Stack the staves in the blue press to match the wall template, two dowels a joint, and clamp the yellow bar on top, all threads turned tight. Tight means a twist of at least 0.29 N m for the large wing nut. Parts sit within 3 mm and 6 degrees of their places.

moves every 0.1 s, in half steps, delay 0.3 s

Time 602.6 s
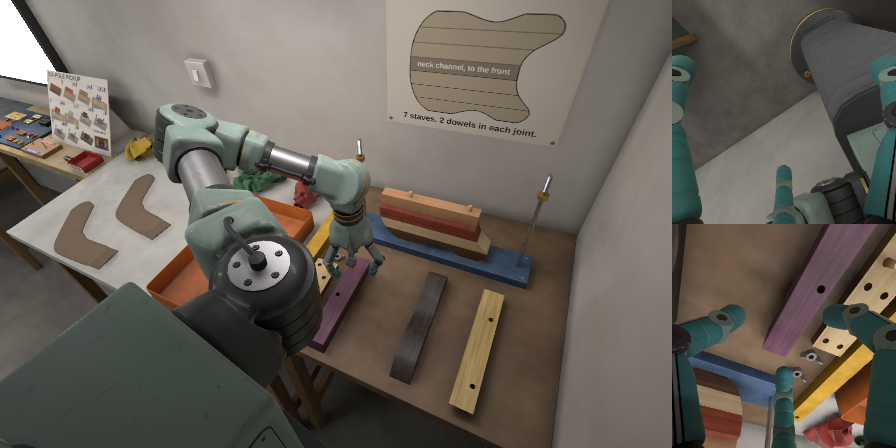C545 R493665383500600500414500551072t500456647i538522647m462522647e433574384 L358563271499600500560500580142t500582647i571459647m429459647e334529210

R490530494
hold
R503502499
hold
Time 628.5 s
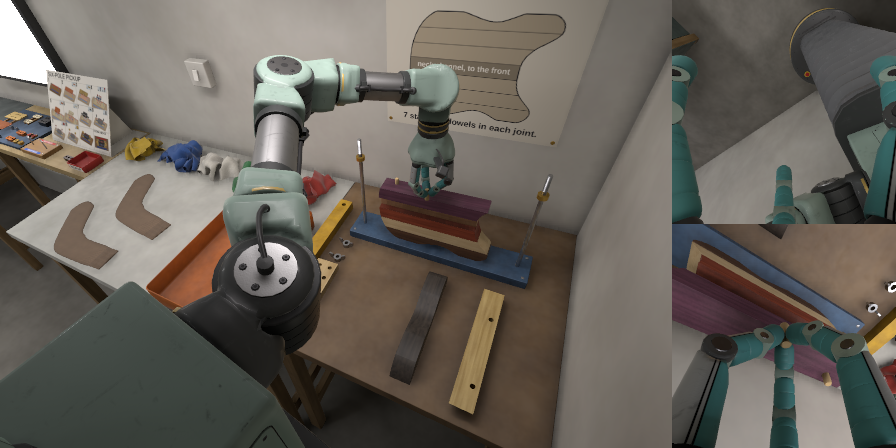C545 R541638415500600499412500547004t500491646i509505646m491506646e476564394 L358563271500600500560500580142t500582647i571459647m429459647e333529210

hold
hold
hold
hold
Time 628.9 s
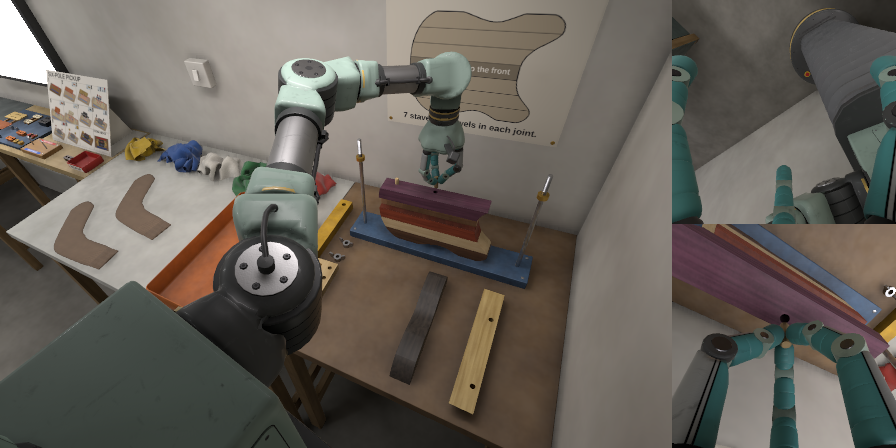C545 R547638422500600499412500547004t500491646i509505646m491506646e484567395 L358563271499600500560500580142t500582647i571459647m429459647e333529210

hold
hold
R500496496
hold
hold
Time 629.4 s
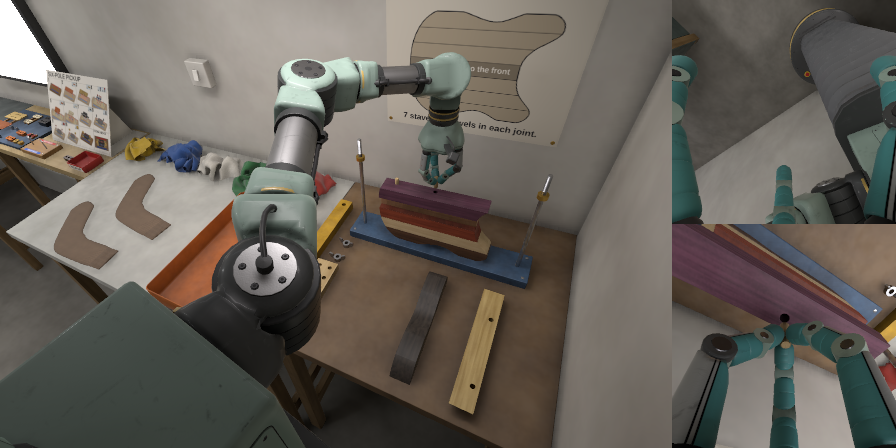C545 R546638422500600500412500547004t500491646i509505646m491506646e483567395 L358563271499600500560500580142t500582647i571459647m429459647e333529210

hold
R500506496
R500514496
R500522496
R502520497
R500512496
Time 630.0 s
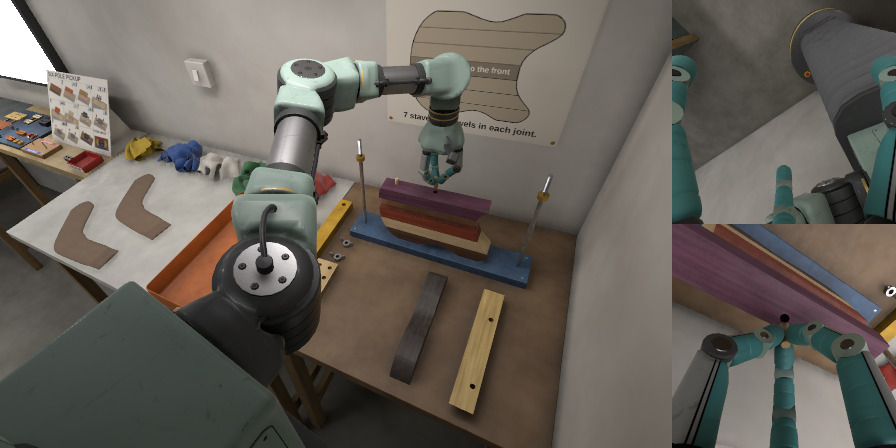C545 R546638422500600500412500547004t500491646i509505646m491506646e483567395 L358563271500600500560500580142t500582647i571459647m429459647e333529210

hold
R499498497
hold
hold
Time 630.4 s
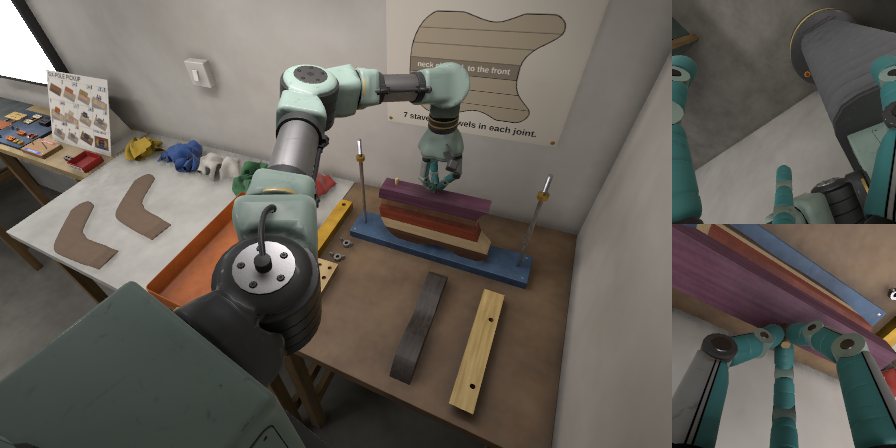C545 R547643422500600500412500547004t500491646i509505646m491506646e484569395 L358563271500600500560500580142t500582647i571459647m429459647e333529210

R501506498
R499516497t500509496i487494493m512493493
R499514497t500503499i495498498m504498498
Rt500499500i501500500m499500500
Rt500498500i502501500m498501500
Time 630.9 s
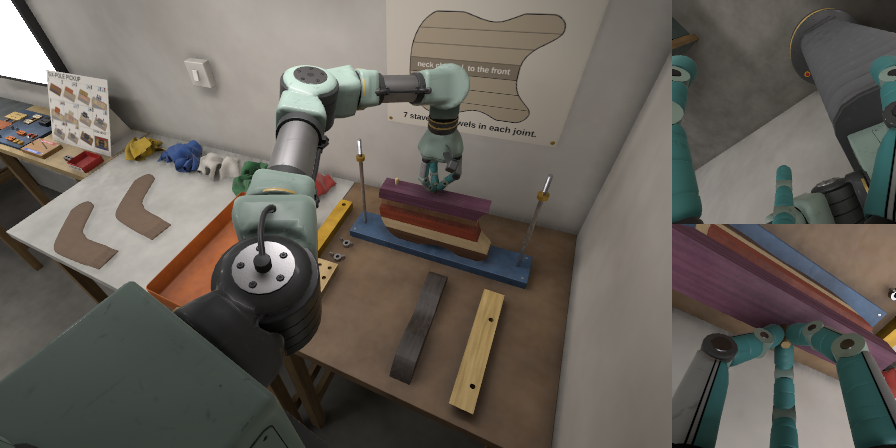C545 R546643422500600500412500547004t500491646i509505646m491506646e484570395 L358563271500600500560500580142t500582647i571459647m429459647e333529210

Rt500497500i502501500m498501500
Rm498501500
Rt500498500
R502498497i501501500
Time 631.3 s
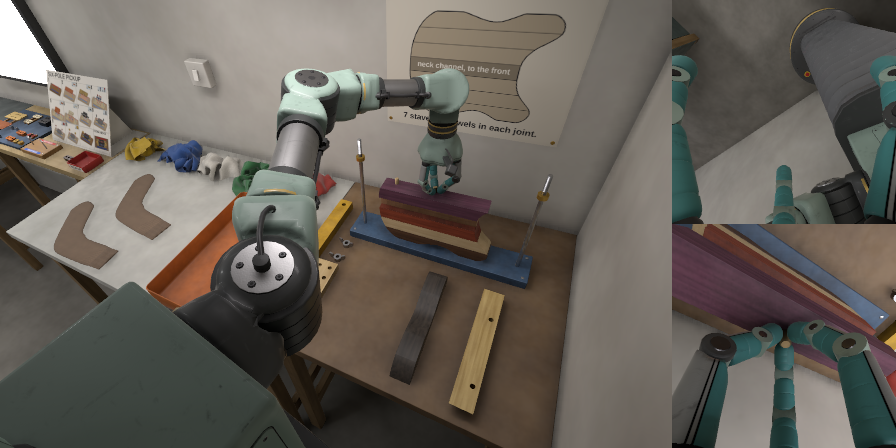C545 R546645422500600500412500547008t500490647i511506646m489506646e484571395 L358563271500600500560500580142t500582647i571459647m429459647e333529210

R502494497t500495500i504503500m496502500
R502472497t500493500i505504500m495503500
R498450492i504503500
R488444467t500489500i510505500m491506500
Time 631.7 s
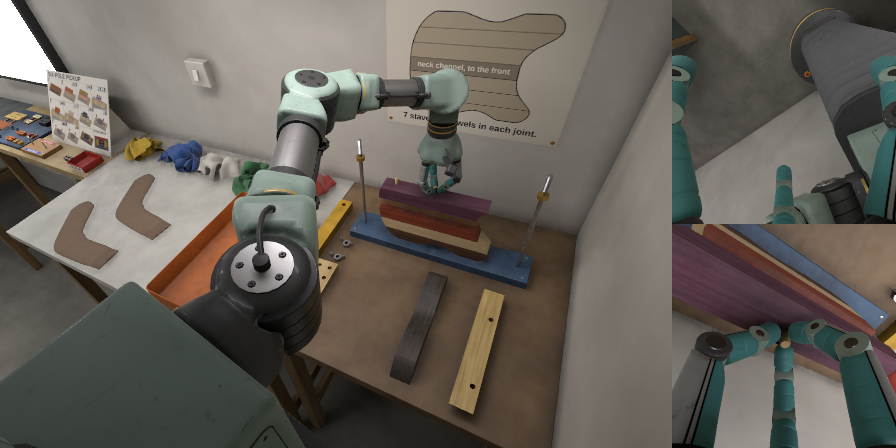C545 R546645422500600500412500547010t500488646i512507646m488507646e484571395 L358563271500600500560500580142t500582647i571459647m429459647e333529210

R479458435t500483500i516509500m485509500e460454496
R475488407t500477500i521512500m479512500
R476514394i515509500m484509500
R484532389i509505500m491505500
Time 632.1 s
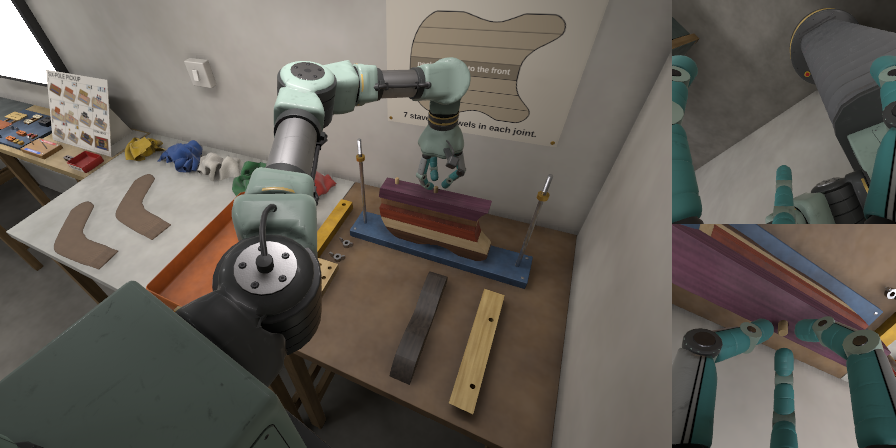C545 R546639420500600500412500547025t500479646i518511646m482510646e482567395 L358563271499600500560500580142t500582647i571459647m429459647e333529210

R493540390t500497500
R503546389
R514548391
R523550394
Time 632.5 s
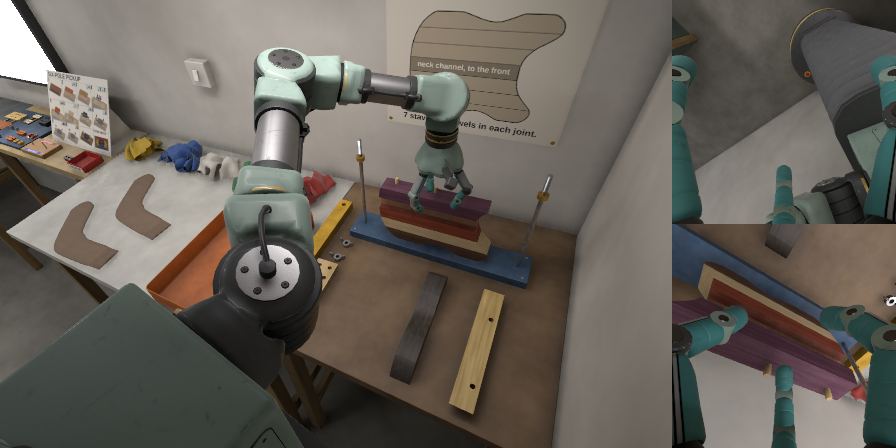C545 R542640402500600501412500547069t500457646i537521646m463522646e475562394 L358563271500600500560500580142t500582647i571459647m429459647e333529210

R530552399
R533554401
R535556402
R535556402
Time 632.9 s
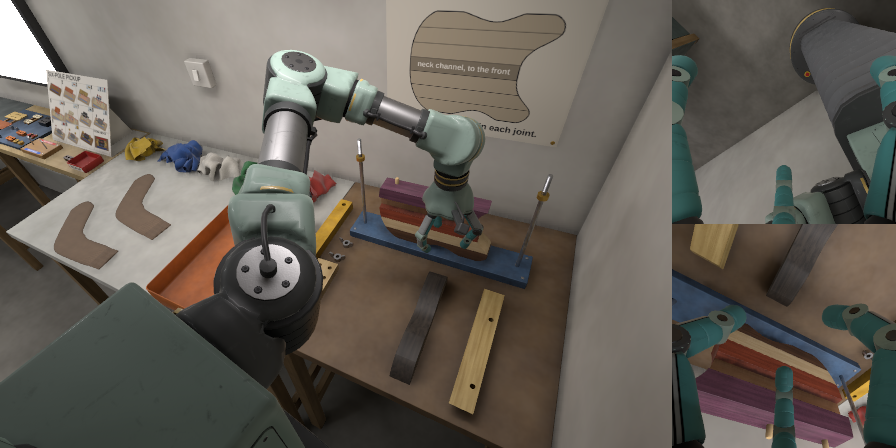C545 R543649382500600500412500547071t500456646i538522646m463522646e481564394 L358563271499600500560500580142t500582647i571459647m429459647e334529210

R537556403
R535554409500502500500
R532554418
R520552444
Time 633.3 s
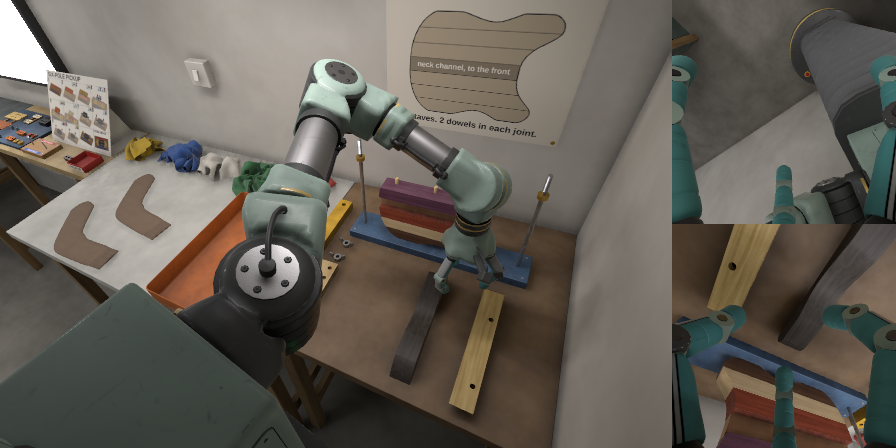C545 R550660364500600500412500547071t500456646i538522646m463522646e496569393 L358563271500600500560500580142t500582647i571459647m429459647e333529210

R510546469
R502528489
hold
hold
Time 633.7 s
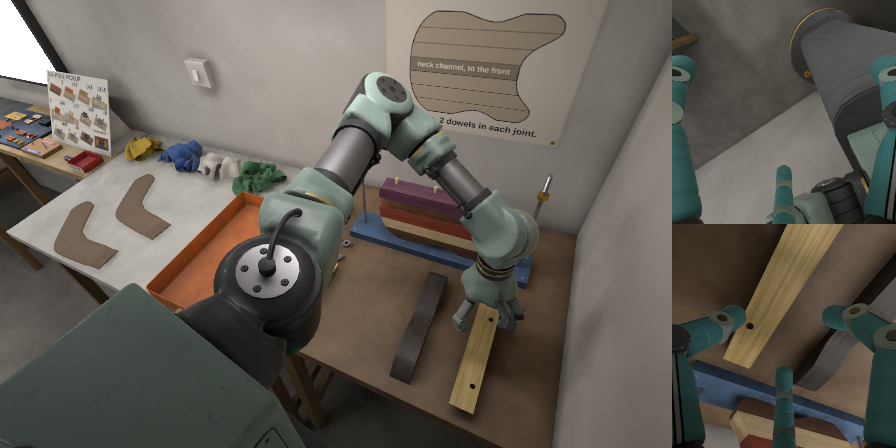C545 R556671349500600500412500548071t500456646i538522646m463522646e513574388 L358563271500600500560500580142t500582647i571459647m429459647e333529210

R501498498
hold
R502502497
R499514497
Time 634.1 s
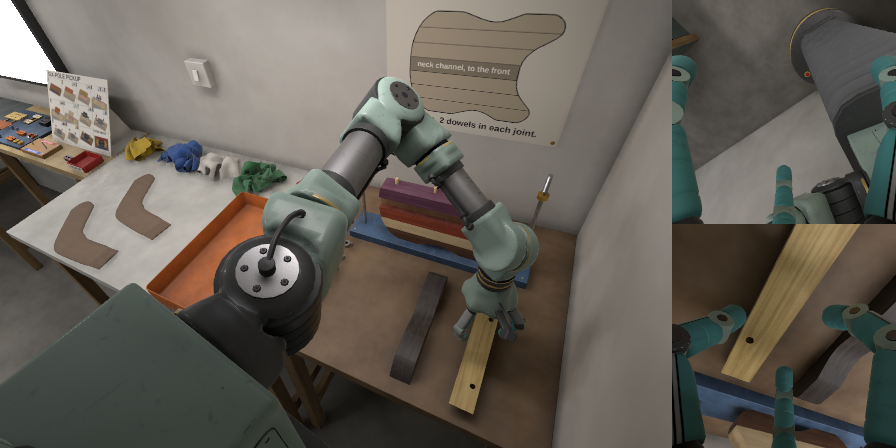C545 R556675348500600500412500548071t500456646i538522646m463522646e515575387 L358563271500600500560500580142t500582647i571459647m429459647e333529210

R498530496
R498546496
R500554496
R501550498
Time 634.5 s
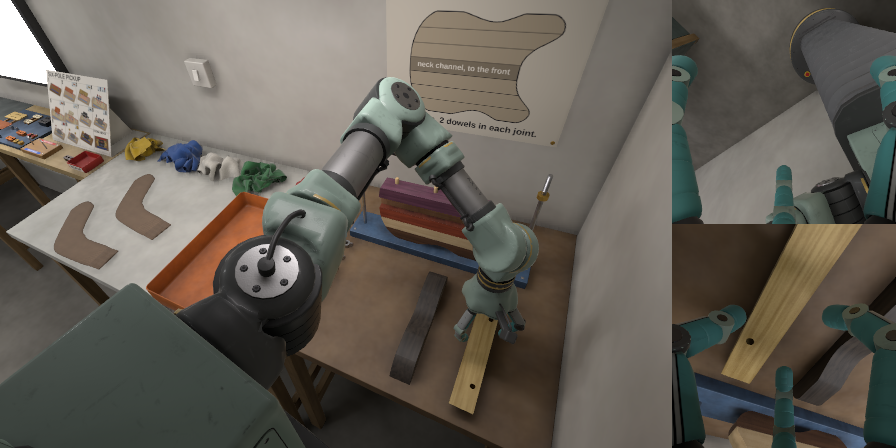C545 R556676348500600500412500548071t500456646i538522646m463522646e516575387 L358563271500600500560500580142t500582647i571459647m429459647e333529210

R501540498
R499522497
R499510497t500504500i497498500m503498500
R499502497t500512500i490494500m510494500
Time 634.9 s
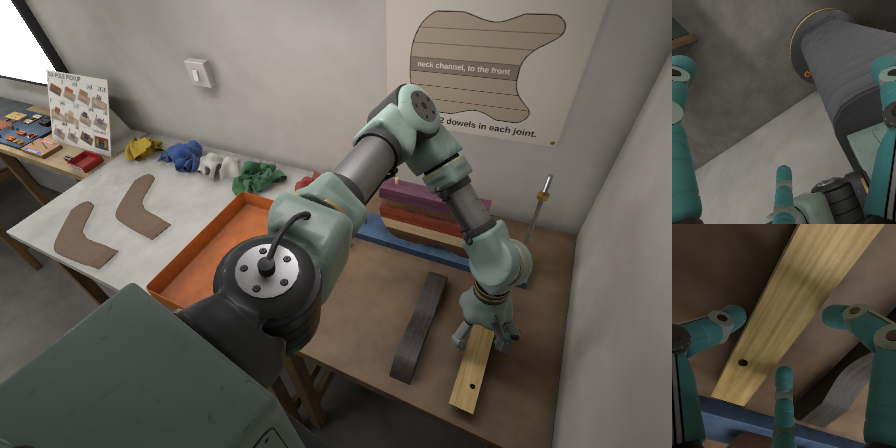C545 R556686348500600500412500548071t500456646i538522646m463522646e522578384 L358563271500600500560500580142t500582647i571459647m429459647e333529210

Rt500503500i496497500m504497500
R501500498
Ri496497500m498500500
Rm499500500
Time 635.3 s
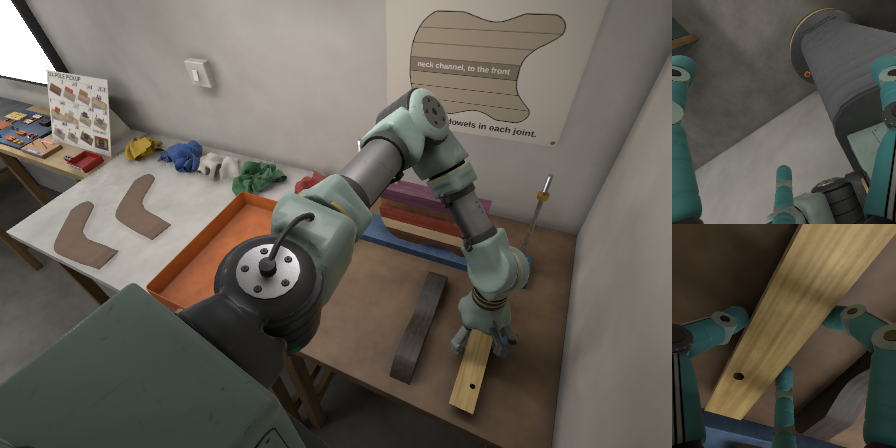C545 R556689348500600500412500548064t500461647i535520646m466520646e524578382 L358563271499600500560500580142t500582647i571459647m429459647e333529210

hold
Ri496497500
Ri496496500
Ri496496500
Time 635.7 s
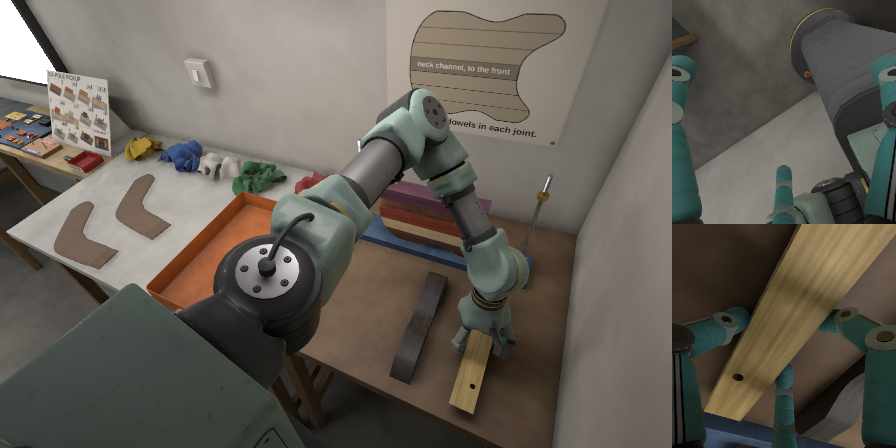C545 R556689348500600500412500548061t500460646i531519647m467519646e524578382 L358563271500600500560500580142t500582647i571459647m429459647e333529210

Ri495496499
Rt500504499i495496498m504497499
Rt500510498i490493496m511494497
Rt500515497i485490494m517491495
R499492497i487489494m513492496
R499468497t500517496i490488495m508491497
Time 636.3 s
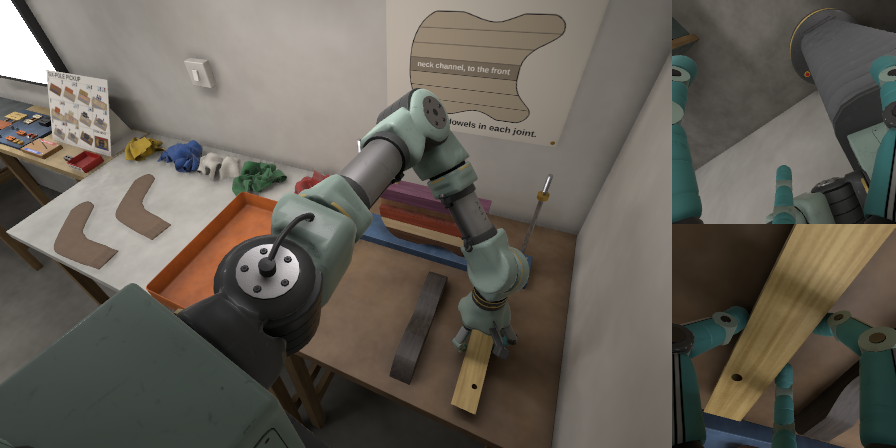C545 R556689348500600500412500548056t500459646i526517647m468518646e525579382 L358563271499600500560500580142t500582647i571459647m429459647e333529210

R498440499500498500500i493488496m503491498
R488414509500488500500t500516496i494487496
R475404522500478500500i495486496m502490498
R462408535500466500500
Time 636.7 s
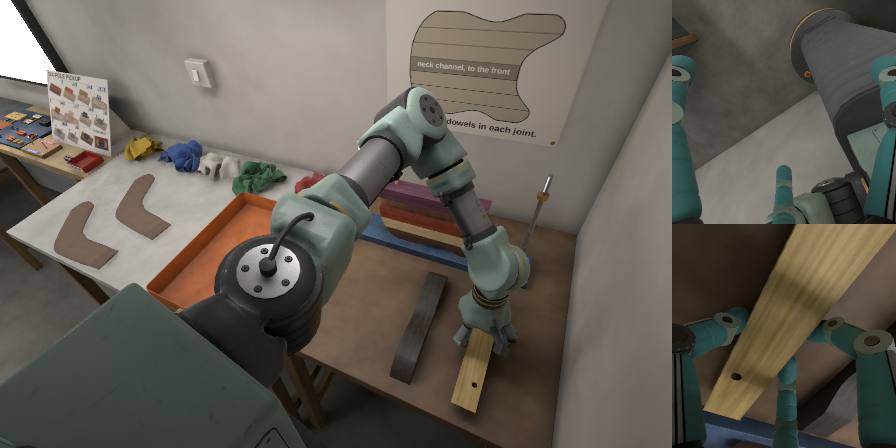C545 R556687348500600500412500548045t500460647i519516645m478516644e523578383 L358563271499600500560500580142t500582647i571459647m429459647e333529210

R456418541500460500500i497486497m501490499
R454424544500456500500
R454426544500456500500
R455428545500456500500i498485496m500490498
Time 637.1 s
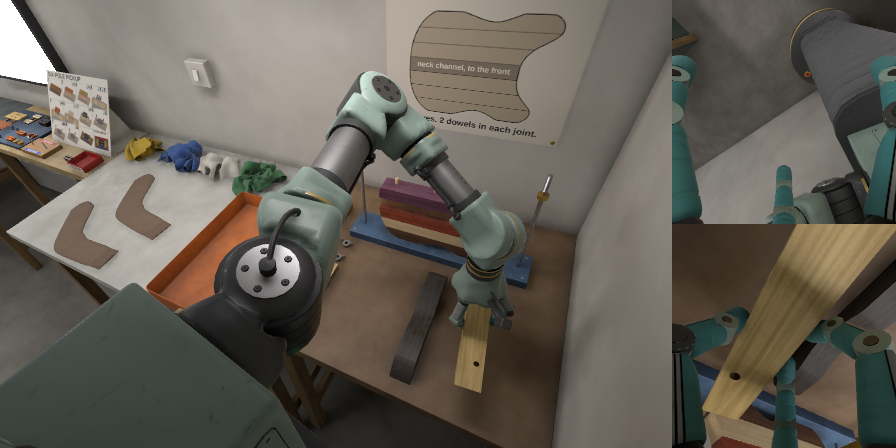C545 R551670353500600500406500533045t500460647i519515645m478515644e509573390 L358563271499600500560500580142t500582647i571459647m429459647e333529210

R454428544502456501500
R454428544502456501500
R454428544500456500500m499490498
R461432548500456500500i499487497m498490498
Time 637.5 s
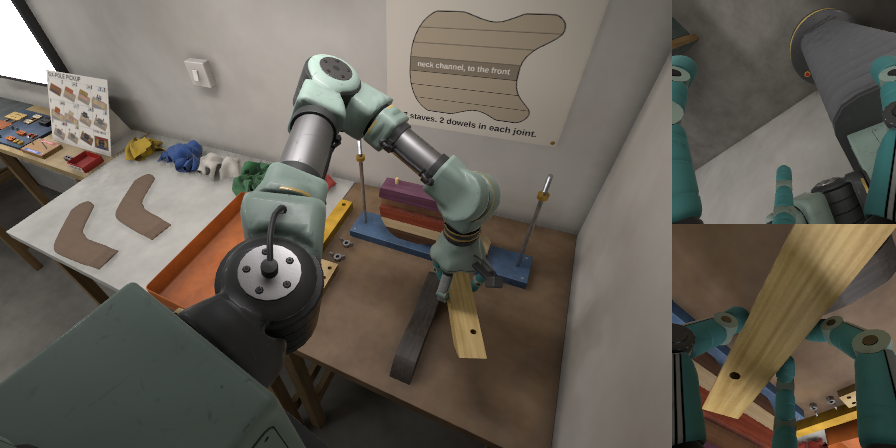C545 R542657362501600499400501505045t500459647i520514645m478514645e491566394 L358563271499600500560500580142t500582647i571459647m429459647e333529210

R470438552500456500500
R485446559500456500500
R498456564500456500500
R511466573500456500500
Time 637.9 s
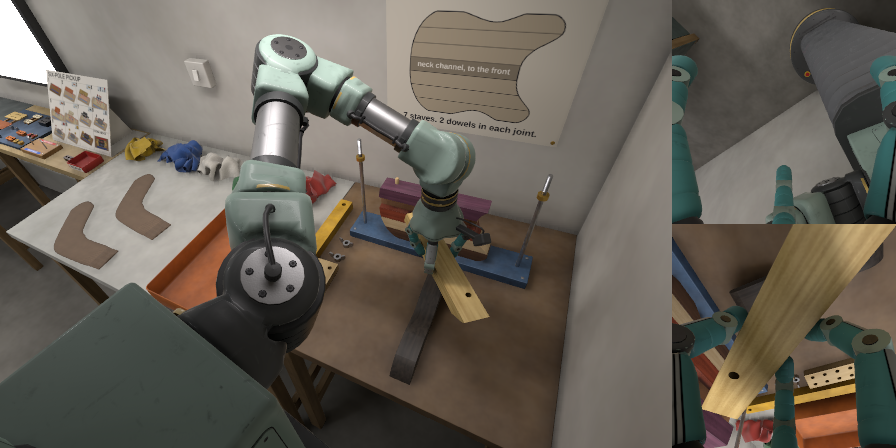C545 R534644371500600500403500476045t500458647i520514645m477514644e476557393 L358563271499600500560500580142t500582647i571459647m429459647e333529210

R524472579502456501500
R533478584502456501500
R537482584500456500500
R537482584500456500500
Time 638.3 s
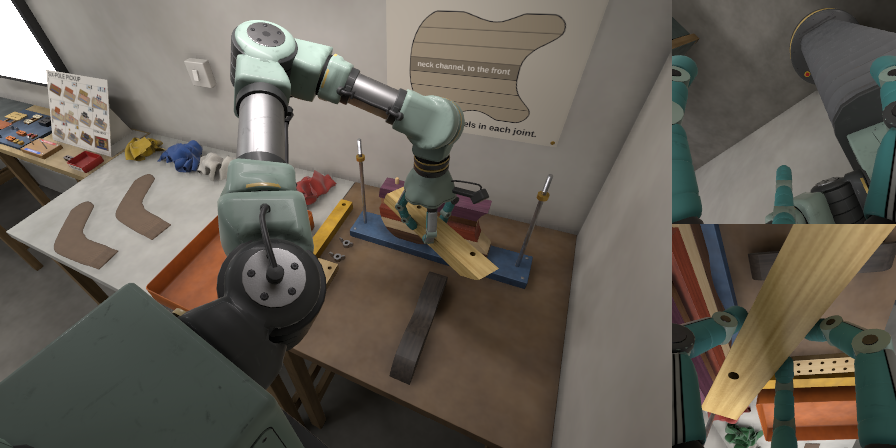C545 R534637384500600499414500449045t500458647i520514645m477514644e470551391 L358563271500600500560500580142t500582647i571459647m429459647e333529210

R538482583500456500500
R537482581503456499500
R535484576503458499500
R525500558503470499500
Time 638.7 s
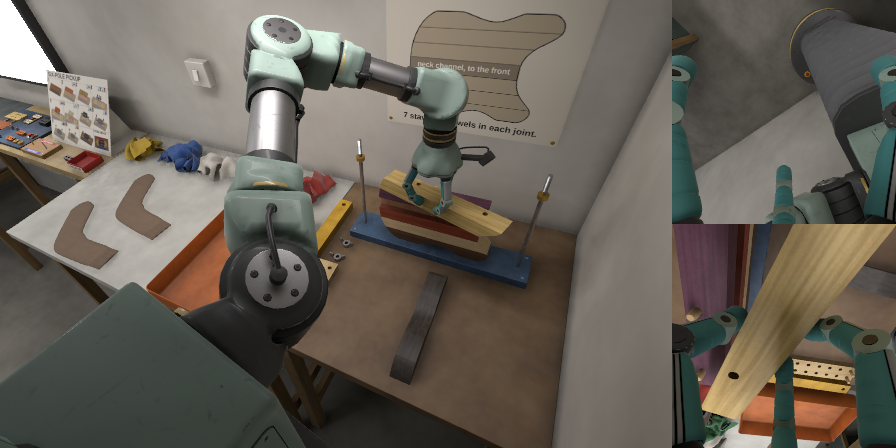C545 R540635401500600499432499427045t500458647i520514645m477514644e475550391 L358563271499600500560500580142t500582647i571459647m429459647e333529210

R517516537502480501500
R508516514
R503504502
hold
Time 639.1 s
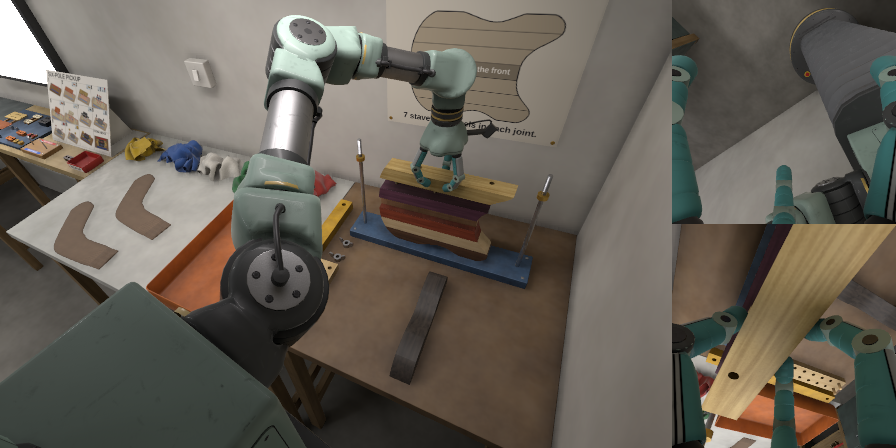C545 R546634415500600499451499413045t500458647i520514645m477514644e484551391 L358563271500600500560500580142t500582647i571459647m429459647e333529210

R499494497501500498500
hold
hold
R500500496
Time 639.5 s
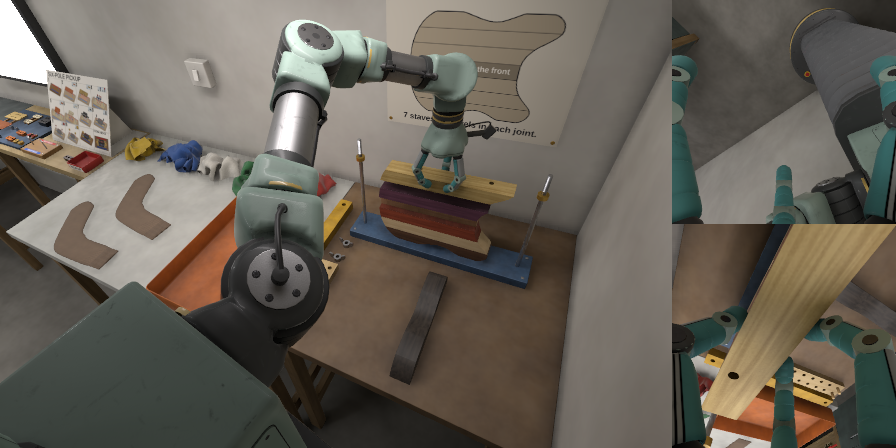C545 R547636416499600499454499411045t500458647i520514645m477514644e486553392 L358563271500600500560500580142t500582647i571459647m429459647e333529209

R499504494
R498506492
R499506494
R500508496
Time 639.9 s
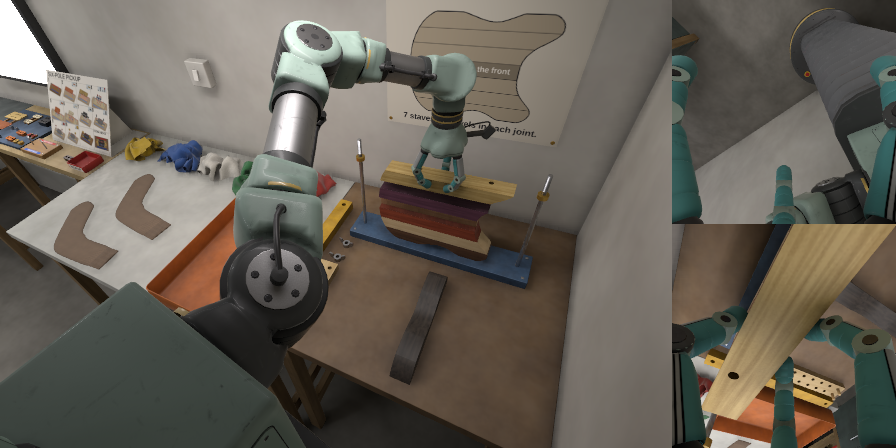C545 R547636416500600500454500411045t500458647i520514645m477514644e486553392 L358563271500600500560500580142t500582647i571459647m429459647e333529210

R500508496
R500504496
hold
hold
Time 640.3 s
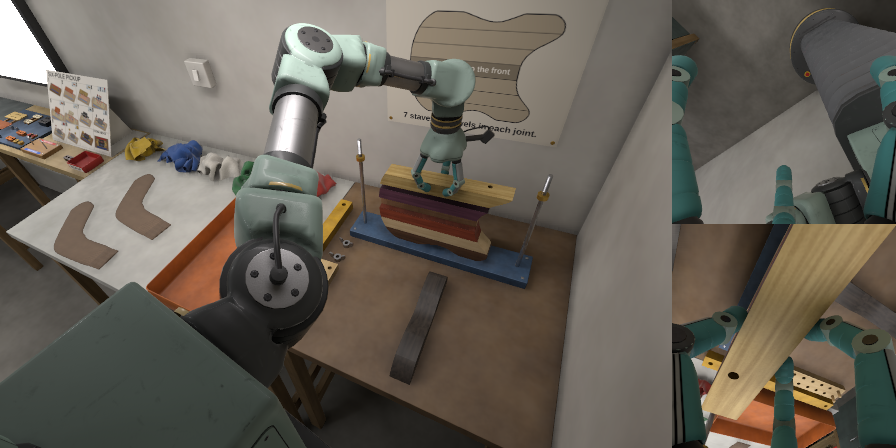C545 R546639416500600499454500411045t500458647i520514645m477514644e486554392 L358563271500600500560500580142t500582647i571459647m429459647e333529210

hold
hold
hold
R499494497
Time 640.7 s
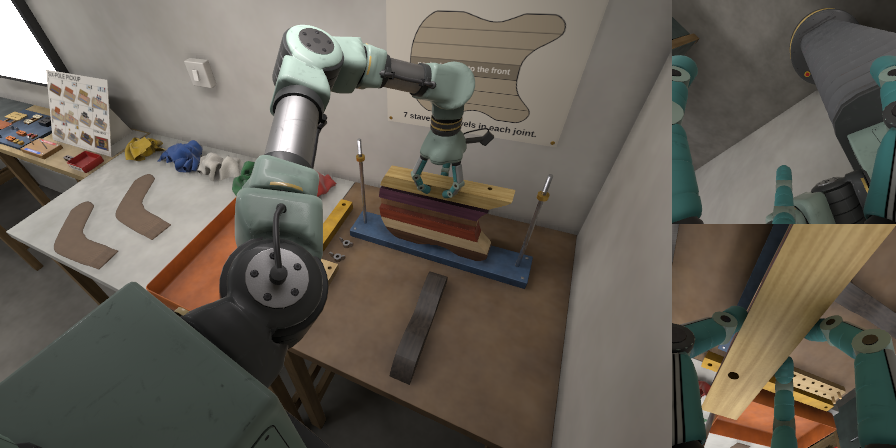C545 R546640416500600499454500411045t500458647i520514645m477514644e486555392 L358563271499600500560500580142t500582647i571459647m429459647e333529210

hold
hold
hold
R500504496
